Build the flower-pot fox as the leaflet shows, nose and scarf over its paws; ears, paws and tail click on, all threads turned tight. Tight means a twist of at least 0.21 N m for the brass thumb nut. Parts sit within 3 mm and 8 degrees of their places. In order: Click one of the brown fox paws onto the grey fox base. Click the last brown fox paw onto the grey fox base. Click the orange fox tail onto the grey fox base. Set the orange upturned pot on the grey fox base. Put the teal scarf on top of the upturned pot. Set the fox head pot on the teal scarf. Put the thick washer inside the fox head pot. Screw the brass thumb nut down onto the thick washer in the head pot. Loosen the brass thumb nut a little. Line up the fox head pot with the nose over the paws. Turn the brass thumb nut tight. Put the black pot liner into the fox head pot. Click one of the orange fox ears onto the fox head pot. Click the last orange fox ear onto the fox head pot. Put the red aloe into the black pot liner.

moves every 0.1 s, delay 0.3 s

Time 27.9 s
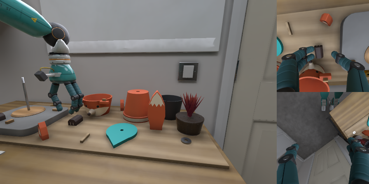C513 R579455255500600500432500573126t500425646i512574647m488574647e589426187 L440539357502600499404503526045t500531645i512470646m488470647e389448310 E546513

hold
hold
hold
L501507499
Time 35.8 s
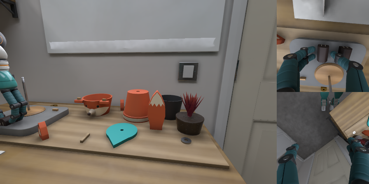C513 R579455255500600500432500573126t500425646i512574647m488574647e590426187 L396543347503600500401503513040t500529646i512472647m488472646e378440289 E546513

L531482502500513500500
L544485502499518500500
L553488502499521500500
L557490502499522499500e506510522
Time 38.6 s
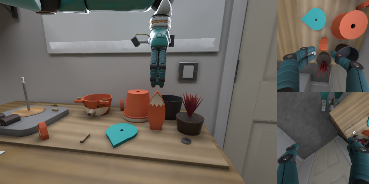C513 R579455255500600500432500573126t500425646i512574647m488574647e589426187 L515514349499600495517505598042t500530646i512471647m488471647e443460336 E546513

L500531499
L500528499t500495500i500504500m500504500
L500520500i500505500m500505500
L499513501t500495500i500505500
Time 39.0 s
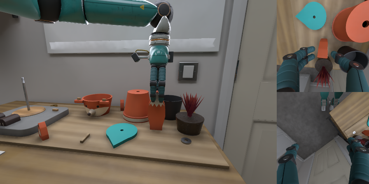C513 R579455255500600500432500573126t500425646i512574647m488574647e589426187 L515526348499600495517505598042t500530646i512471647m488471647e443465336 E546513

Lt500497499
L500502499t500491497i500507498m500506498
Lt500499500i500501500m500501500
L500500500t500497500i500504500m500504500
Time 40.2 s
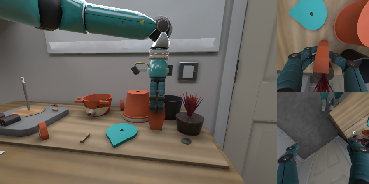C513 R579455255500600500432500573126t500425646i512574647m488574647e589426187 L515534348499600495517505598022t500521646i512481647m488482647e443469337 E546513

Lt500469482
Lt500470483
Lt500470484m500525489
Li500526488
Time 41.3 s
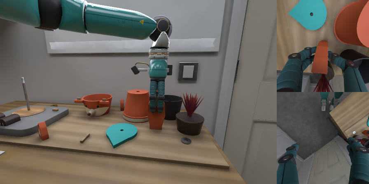C513 R579455255500600500432500573126t500425646i512574647m488574647e589426187 L515533348499600495517506598017t500517644i512482646m488482646e443469337 E546513

L450493502
L444495502
L442496501500500500500
L442497501
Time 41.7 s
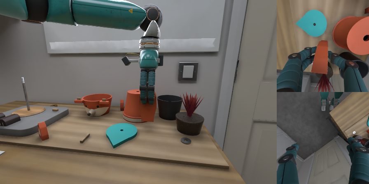C513 R579455255500600500432500573126t500425646i512574647m488574647e589426187 L502527349500600495517505598017t500517644i512482646m488482646e427463334 E546513

L441497502
L441497503
L442497504
L442497506
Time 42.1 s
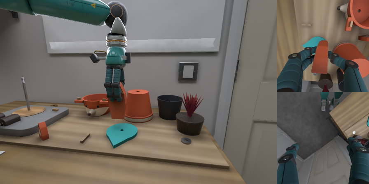C513 R579455255500600500432500573126t500425646i512574647m488574647e589426187 L477525350500600495517505598017t500517644i512482646m488482646e406456325 E546513

L443497510
L445496517
L446497522500499501500e486494483
L450497528
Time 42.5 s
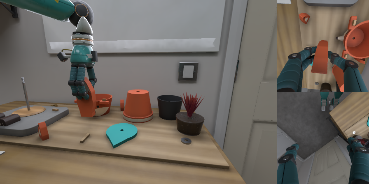C513 R579455255500600500432500573126t500425646i512574647m488574647e589426187 L452524352500600495517505598017t500517644i512482646m488482646e391448312 E546513

L455497531
L462499529
L471499526
L481499519
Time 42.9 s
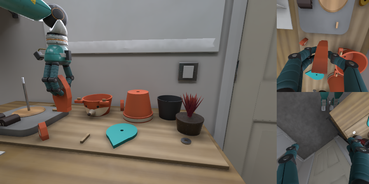C513 R579455255500600500432500573126t500425646i512574647m488574647e589426187 L432523361500600495516505599017t500517644i512482646m488482646e388447308 E546513

L487499512
L494499506
Lt500471485m500526488
hold
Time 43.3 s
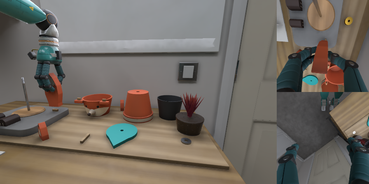C513 R579455255500600500432500573126t500425646i512574647m488574647e589426187 L418523373500600495516505599017t500517644i512482646m488482646e389448310 E546513

hold
L500505499
L500510498
L500510498
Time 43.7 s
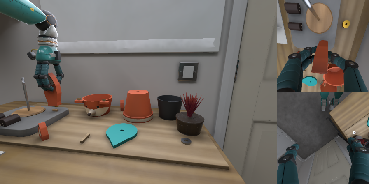C513 R579455255500600500432500573126t500425646i512574647m488574647e589426187 L417523374499600495516505599017t500517644i512482646m488482646e389448310 E546513

L500507499
L500505500
L500504500
L500504500
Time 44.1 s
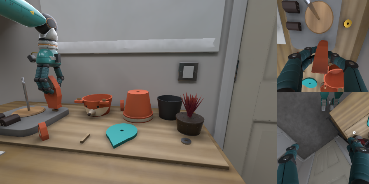C513 R579455255500600500432500573126t500425646i512574647m488574647e589426187 L417526374499600495516505599017t500517644i512482646m488482646e390448310 E546513

L500504500
hold
hold
L500500500
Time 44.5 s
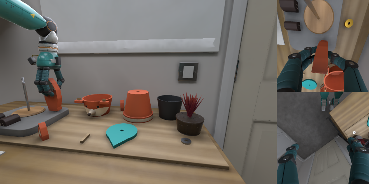C513 R579455255500600500432500573126t500425646i512574647m488574647e589426187 L417528374499600495516505599017t500517644i512482646m488482646e390449311 E546513

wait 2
L500503500
L500506500
L500508500
L500509499
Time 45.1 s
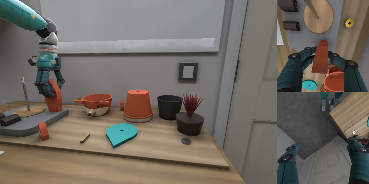C513 R579455255500600500432500573126t500425646i512574647m488574647e589426187 L417529374499600495516505599017t500517644i512482646m488483646e390449311 E546513

L500509499
hold
L499506500
L499502500t500470483i500525489m500524489
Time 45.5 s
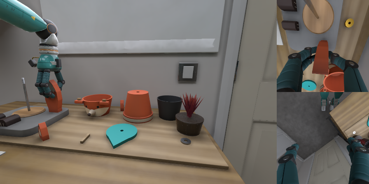C513 R579455255500600500432500573126t500425646i512574647m488574647e589427187 L417530374500600496516504599017t500517644i512483646m488483646e390449312 E546513

L500500500
L500498499
L500498499
hold
hold
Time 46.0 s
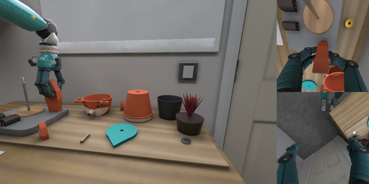C513 R579455255500600500432500573126t500425646i512574647m488574647e589426187 L417529374499600495516505599017t500517644i512483646m488483646e390449311 E546513

hold
L500494500
L500489500
L500488500
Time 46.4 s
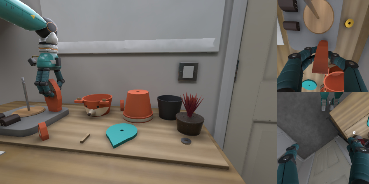C513 R579455255500600500432500573126t500425646i512574647m488574647e589426187 L417529374499600495516505599017t500517644i512483646m488483646e390449311 E546513

L500490500
L500494500
hold
hold
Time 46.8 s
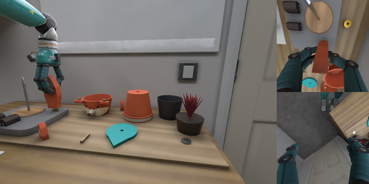C513 R579455255500600500432500573126t500425646i512574647m488574647e589426187 L417525374499600495516505599017t500517644i512483646m488483646e389448310 E546513

L501503500
L501507500
L500508500
L500506500
L500505500
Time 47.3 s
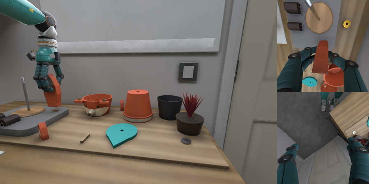C513 R579455255500600500432500573126t500425646i512574647m488574647e589426187 L417525374499600495516505599017t500517644i512483646m488483646e390448310 E546513

L500505500
L500505500
L500504500
L500502500
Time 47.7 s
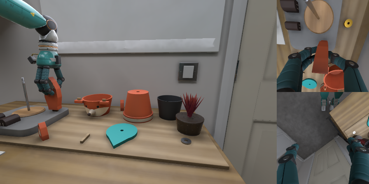C513 R579455255500600500432500573126t500425646i512574647m488574647e589426187 L417527374499600495516505599017t500517644i512483646m488483646e390449311 E546513

hold
hold
L500503500
L500506500
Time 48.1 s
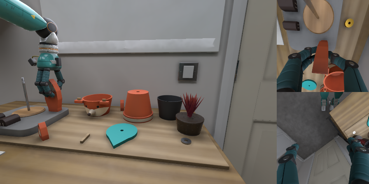C513 R579455255500600500432500573126t500425646i512574647m488574647e589426187 L417529374499600495516505599017t500517644i512483646m488483646e390449311 E546513

L500508500
L500510499
L500511499
L500510500
L500506500
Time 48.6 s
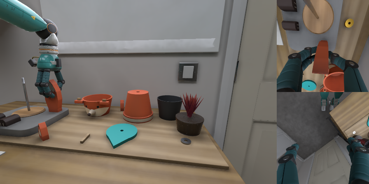C513 R579455255500600500432500573126t500425646i512574647m488574647e589426187 L417530374499600495516505599017t500517644i512483646m488483646e390449312 E546513

L500501499
L500499499
L501497499
hold
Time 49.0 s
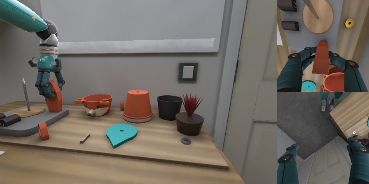C513 R579455255500600500432500573126t500425646i512574647m488574647e589427187 L417530374499600495516505599017t500517644i512483646m488483646e390449312 E546513

L500497500
hold
hold
L501497499t500476489i500519493m500519493
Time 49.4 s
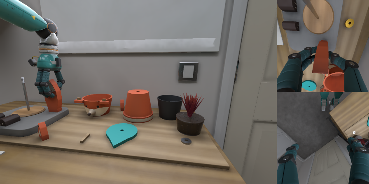C513 R579455255500600500432500573126t500425646i512574647m488574647e589426187 L417529374499600495516505599017t500517644i512483646m488483646e390449311 E546513

Lt500492497i500507498m500507498
Lt500501500i500499500m500499500
Lt500502500i500498500m500498500
Lt500502500i500497500m500497500
Lt500503500i500496500m500496500
Lt500505500i500495500m500495500
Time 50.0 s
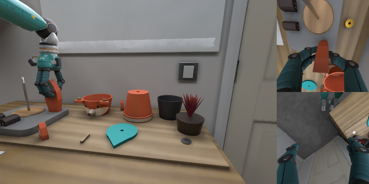C513 R579455255500600500432500573126t500425646i512574647m488574647e589426187 L417529374499600495516505599021t500520645i512481647m488481646e390449311 E546513

Lt500505500
Li500497500m500497500
hold
hold
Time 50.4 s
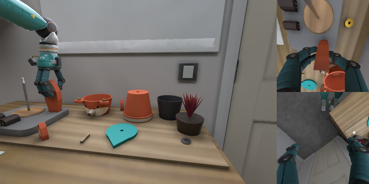C513 R579455255500600500432500573126t500425646i512574647m488574647e589426187 L417529374499600495516505599030t500524645i512477647m488477646e390449311 E546513

hold
L500488500t500509500i500491500m500491500
L500475500t500517500i500483500m500483500
L501466500t500524500i500476500m500476500
L503464500t500527500i500473500m500473500
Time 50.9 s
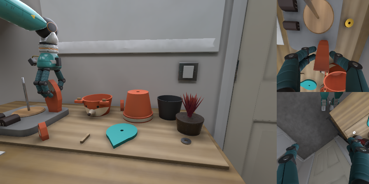C513 R579455255500600500432500573126t500425646i512574647m488574647e589426187 L417529374499600495516505599034t500526645i512475647m488475646e390449311 E546513

L511467500500500500500m500480500
L521473501t500511500
L534486501500500500500
L545497501
